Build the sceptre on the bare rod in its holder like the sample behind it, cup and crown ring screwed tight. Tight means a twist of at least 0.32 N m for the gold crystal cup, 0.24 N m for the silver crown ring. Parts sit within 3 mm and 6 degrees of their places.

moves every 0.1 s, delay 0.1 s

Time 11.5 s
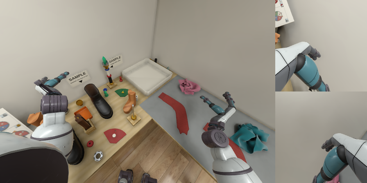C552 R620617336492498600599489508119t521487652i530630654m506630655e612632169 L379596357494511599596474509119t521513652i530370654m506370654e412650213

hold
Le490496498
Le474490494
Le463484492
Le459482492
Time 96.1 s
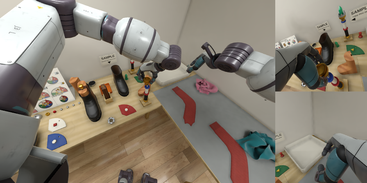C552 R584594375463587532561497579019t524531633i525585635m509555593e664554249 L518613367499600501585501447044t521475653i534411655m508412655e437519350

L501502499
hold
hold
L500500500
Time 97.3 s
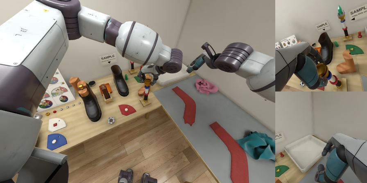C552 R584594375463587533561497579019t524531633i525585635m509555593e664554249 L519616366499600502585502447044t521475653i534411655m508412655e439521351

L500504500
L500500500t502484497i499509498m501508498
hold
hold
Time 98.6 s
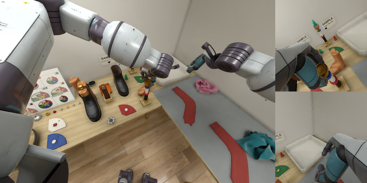C552 R583594375463587533561497579019t524531633i525585635m509555593e664554249 L519616366499600502536503407044t522476653i534411655m510412655e429515349

L500501500500558499500e441489481
L500501500500557499500
L499501499499554499500e453491480
L499501500499551499500e470484483
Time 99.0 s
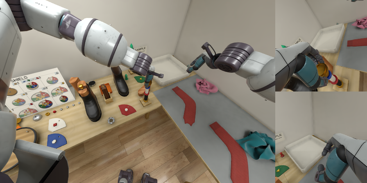C552 R584594375463587533561497579019t524531633i525585635m509555593e664554249 L520617366500600502458502409044t522476653i534411655m510412655e408510342

L500501500499540498500
L500501500499525498500
L500501500499515499500
L500501500499512499500e509484498
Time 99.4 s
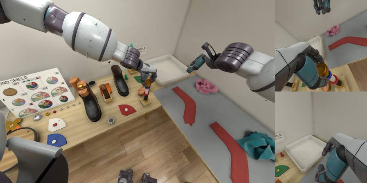C552 R583594375463587533561497579019t524531633i525585635m509555593e664554249 L520616366502600501420502440044t522476653i534411655m510412655e400503337

L500501500499512500500
L500501500499512500500
L500501500499512500500
L500501501500512500500e522476498
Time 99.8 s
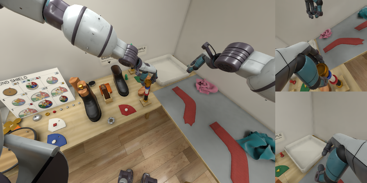C552 R583593375463587533561497579019t524531633i525585635m509555593e664554249 L520616366502600500411502454044t523476653i534411655m510412655e405495336

L500501499500512500500e522478498
L500501500500511500500e520484499
L499501502500510501500
L500501502500509500500e494508502
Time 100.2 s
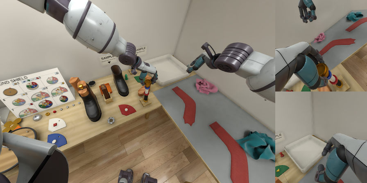C552 R583594375463587532561497579019t524531633i525585635m509555593e664555249 L520617366502600500405502469044t523476653i534411655m510412655e413487336

L501501500499509500500e480527505
L500501499499509500500
L500501499500509500500
L500501500500509500500
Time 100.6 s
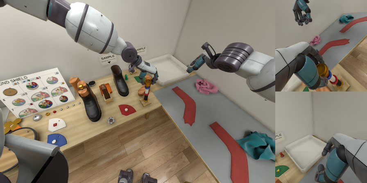C552 R584594375463587533561497579019t524531633i525585635m509555593e664554249 L520617366502600500402502482044t523476653i534411655m510412655e407494337

L500501500500509500500
L500501500499509500500
L500502500499509500500
L500502500500509500500
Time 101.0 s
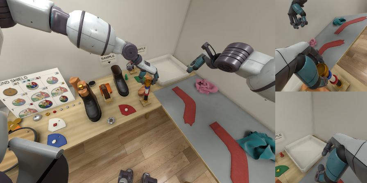C552 R583594375463587533561497579019t524531633i525585635m509555593e664554249 L520616366502600499400502494044t523476653i534411655m510412655e399506338

L499501500500509500500
L499502500500509500500
L500502499499516500500t500483497
L500502499499527501500e505534508
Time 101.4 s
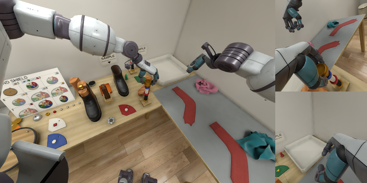C552 R583594375463587533561497579019t524531633i525585635m509555593e664554249 L520616366502600499400502508044t522476653i534411655m510412655e396515338

L500502500499536501500
L500503500500543501500e526530515
L500503500499551501500e540524518
L500503499499556502500
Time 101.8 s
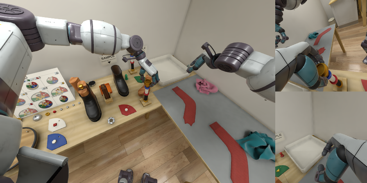C552 R584594375463587532561497579019t524531633i525585635m509555593e665554249 L520616365502600499418502557044t522476653i534411655m510412654e401528342

L501503499499557502500
L500503500500557503500
L500502500500558503500e559500513
L500502500500558503500e558488510
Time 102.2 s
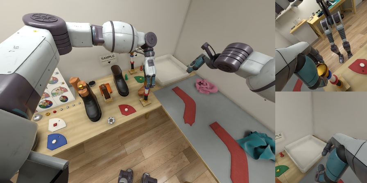C552 R584594375463587532561497579019t524531633i525585635m509555593e664555249 L519616365501600498485502599044t522476653i534411655m510412654e420535349

L500502500501557503500e552485506
L499502500501543503500
L499502501501522503500
hold
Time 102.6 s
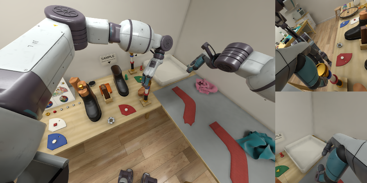C552 R583594375463587533561497579019t524531633i525585635m509555593e664555249 L519617366499600498550502586044t522476653i534411655m510412655e438531352

hold
hold
hold
hold
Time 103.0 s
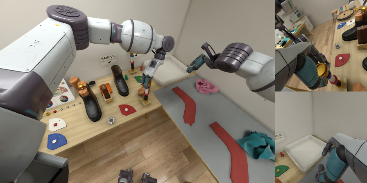C552 R584594375463587533561497579019t524531633i525585635m509555593e664555249 L519617366498600499552502585044t522476653i534411655m510412655e440531352

L500500500500500500500
hold
hold
hold
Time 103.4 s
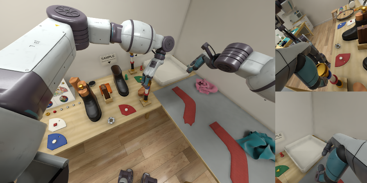C552 R584594375463587533561497579019t524531633i525585635m509555593e664555249 L520617365499600499552502585044t522476653i534411655m510412655e440531352

hold
hold
L500500500500500500500
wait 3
L500501500500499501500t500488498i499506499m499506498
L499502500500498501500t500497500i500502500m500502500
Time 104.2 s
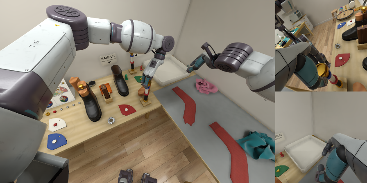C552 R584594375463587533561497579019t524531633i525585635m509555593e664555249 L519617365499600499552502585044t522476653i534411655m510412655e440531352

L499502500500496501500t500501500i500499500m500499500
L499502501500494501500
L500502501500483500500t501500500i500499500m500499500
L500502500501470499500t501500500i500499500m500499500e479504498
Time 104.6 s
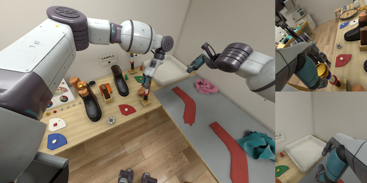C552 R584594375463587533561497579019t524531633i525585635m509555593e664555249 L519617366497600499546502589048t521478653i534410655m509411655e440532352

L500501500501456499500t501503500i500496500m500496500e466503496
L499500500500446499500t500504500i500494500m500494500e454503493
L499501500500440498500e443503490
L499500501500439497500t500501500i500498500e438499485
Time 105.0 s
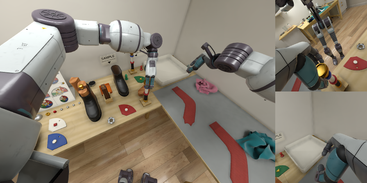C552 R584594375463587532561497579019t524531633i525585635m509555593e664555249 L519618366497600499482501598056t522482653i534405655m509406655e428533351

L500499501500440497500t500499500e438493482
L500498500500441497500t500498500
L500500499501447497500e452482480
L500498500501454497500e466472482
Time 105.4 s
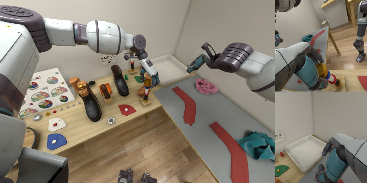C552 R584594375463587532561497579019t524531633i525585635m509555593e664554249 L520618365498600498415500552056t522481653i534404655m509404655e405530344

L501497500501461497500
L500500499501473497500
L500500499501484498500e496480495
L500499501500490498500
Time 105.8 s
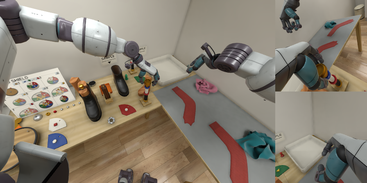C551 R584594376463587532561497579019t524531633i525585635m509555593e664555249 L520618366501600499400501507056t522480653i534404655m509404655e396519339

L500499501500491499500
L500500500501491500500e506479498
L500500499501491500500
L500500499500491500500
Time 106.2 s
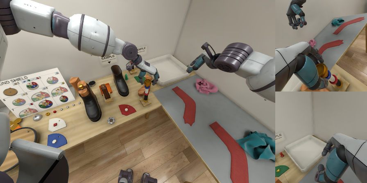C552 R584594375463587533561497579019t524531633i525585635m509555593e665555249 L520617366502600499400502494056t522480653i534404655m509404655e397512338

L500501500500491500500e515473499
L500499501500491500500
L501499500501491500500
L500499500501491500500
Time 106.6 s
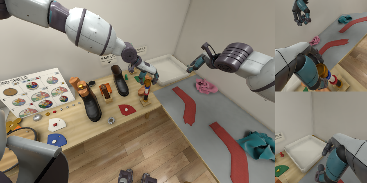C552 R584594375463587532561497579019t524531633i525585635m509555593e664554249 L520617366502600499402502480056t522480653i534404655m509404655e402501337

L499499501501491500500e528467496
L500500499499491501500
L500501498499489500500e487514501
L500500500500485500500
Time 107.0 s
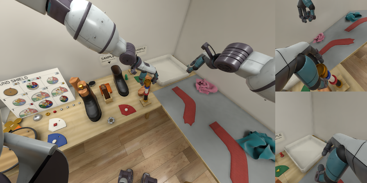C551 R583594375463587533561497579019t524531633i525585635m509555593e664555249 L520617366502600499405501468056t522480653i534404655m509404655e412488336

L497501502501482500500
L498500502501482499500e474537502
L501499501501483499500
L502499499500483500500
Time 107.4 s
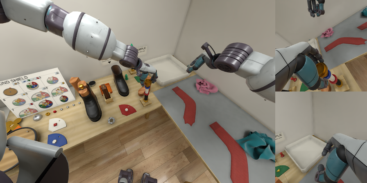C552 R584594375463587532561497579019t524531633i525585635m509555593e665554249 L520617366502600500416502446056t522480653i534404655m509404655e401503337

L502499499500481500500
L500500500501470500500e500524506
L499501500501459499500e514523511
L500500500501449499500e532517517
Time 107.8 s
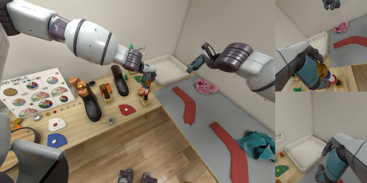C552 R584594375463587533561497579019t524531633i525585635m509555593e664555249 L520617367502600501440502420056t522480653i534404655m509404655e397513338

L501502499501444500500e549513522
L503501500501441501500e560512523
L502500500501440501500e564512521
L501501499500440501500e562516517
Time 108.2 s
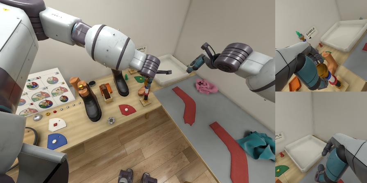C552 R584594375463587533561497579019t524531633i525585635m509555593e664555249 L519617367503600503516502401056t522480653i534404655m509404655e413519346

L500502498500440502500e558517514
L500500498499440502500e559499508
L500501498499441502500e560475502
L501499499500455502500e545472499
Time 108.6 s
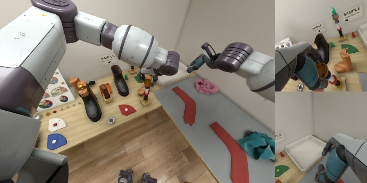C552 R584594375463587532561497579019t524531633i525585635m509555593e665555249 L519617366500600503585501447056t522480653i534404655m509404655e435524351

L502499499499477502500
hold
hold
L499499500
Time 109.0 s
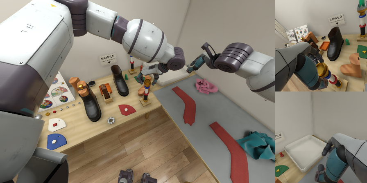C552 R583594375463587533561497579019t524531633i525585635m509555593e664555249 L519617366498600502597503475056t522480653i534404655m509404655e446517351

hold
Lt500498500i500502500m500503500
L500500500t500495500i500505500m500506500
L499500501i500505500
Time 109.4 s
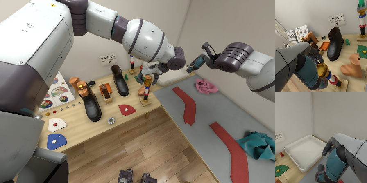C552 R583594375463587533561497579019t524531633i525585635m509555593e664554249 L519617366498600502597503474053t522479653i534405655m509406655e446517351

Lt500495500i500505500m500506500
L499500501500501500500t500501500i500505500m500506500
Lt500496499i500502499m500502499
Lt500489498i499503499m499503498
